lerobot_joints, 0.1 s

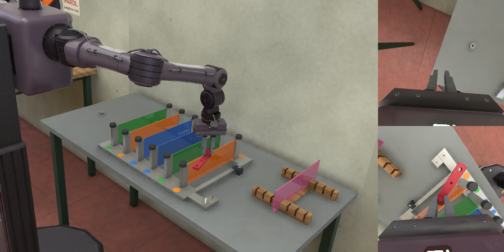R joints 97 83 -113 83 -75 3 36, 402 -549 161, 0 0 -100, -81 59 0, 15. L joints 112 77 -125 116 -75 -2 -37, 384 357 182, 0 0 -100, 26 -97 0, 16. Torso joints 780. Base. Camera -616 -1378 891, 66 61 -44, 69 -72 6
{"right_j1.pos": 97.4, "right_j2.pos": 83.4, "right_j3.pos": -112.7, "right_j4.pos": 82.9, "right_j5.pos": -74.7, "right_j6.pos": 2.9, "right_j7.pos": 36.0, "right_grip.pos": 14, "left_j1.pos": 111.7, "left_j2.pos": 76.8, "left_j3.pos": -125.4, "left_j4.pos": 116.2, "left_j5.pos": -75.0, "left_j6.pos": -2.1, "left_j7.pos": -37.2, "left_grip.pos": 15, "t1.pos": 779.7, "forward.pos": 0.0, "left.pos": 0.0, "turn_left.pos": 0.0}

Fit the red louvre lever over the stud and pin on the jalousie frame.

{"right_j1.pos": 92.4, "right_j2.pos": 80.7, "right_j3.pos": -113.9, "right_j4.pos": 72.9, "right_j5.pos": -69.3, "right_j6.pos": 6.8, "right_j7.pos": 37.6, "right_grip.pos": 0, "left_j1.pos": 111.7, "left_j2.pos": 76.7, "left_j3.pos": -125.5, "left_j4.pos": 116.2, "left_j5.pos": -75.0, "left_j6.pos": -2.1, "left_j7.pos": -37.2, "left_grip.pos": 15, "t1.pos": 779.7, "forward.pos": 0.0, "left.pos": -0.1, "turn_left.pos": 0.0}
